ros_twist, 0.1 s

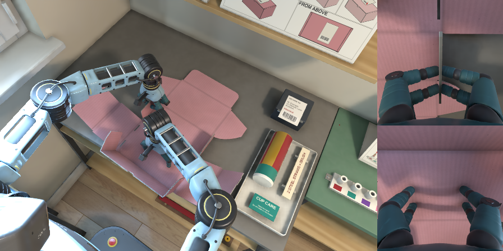R 474 61 16, 0 1 -100, 1 100 1, 83, tips 18 -55 131, 19 44 131, -19 54 131, -19 -57 131. L 619 196 29, 0 0 -100, 2 100 0, 0, tips 19 7 109, 19 -7 108, -19 -7 108, -19 7 108. Base. Camera 182 -206 940, 42 23 -88, 56 -83 5

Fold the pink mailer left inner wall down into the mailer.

right_twist: {linear: {x: 0.000, y: 0.000, z: 0.000}, angular: {x: 0.00, y: 0.00, z: 0.00}}
right_gripper: {position: 0.091}
right_thumb: {thumb_x: 0.000, thumb_y: 0.000, thumb_z: 0.000}
right_index: {index_x: 0.000, index_y: 0.000, index_z: 0.000}
right_middle: {middle_x: 0.000, middle_y: 0.000, middle_z: 0.000}
right_ring: {ring_x: 0.000, ring_y: 0.000, ring_z: 0.000}
left_twist: {linear: {x: -0.093, y: 0.005, z: 0.059}, angular: {x: 0.00, y: 0.00, z: 0.00}}
left_gripper: {position: 0.000}
left_thumb: {thumb_x: 0.000, thumb_y: 0.000, thumb_z: 0.000}
left_index: {index_x: 0.000, index_y: 0.000, index_z: 0.000}
left_middle: {middle_x: 0.000, middle_y: 0.000, middle_z: 0.000}
left_ring: {ring_x: 0.000, ring_y: 0.009, ring_z: -0.002}
cmd_vel: {linear: {x: 0.000, y: 0.000}, angular: {z: 0.00}}
